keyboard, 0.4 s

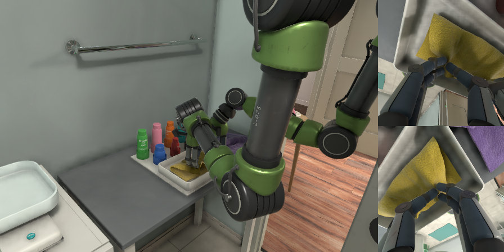R 125 527 904, 2 100 0, 99 -2 15, 0, tips 0 -15 144, 12 0 145, -12 0 146. L 44 526 823, 0 100 -2, 36 2 93, 0, tips 0 17 144, 12 2 145, -12 2 145. Base. Camera 581, 2 41 91, 100 -5 0

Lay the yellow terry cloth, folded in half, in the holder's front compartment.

R> a7 f14 w7 L> a8 f15 w8
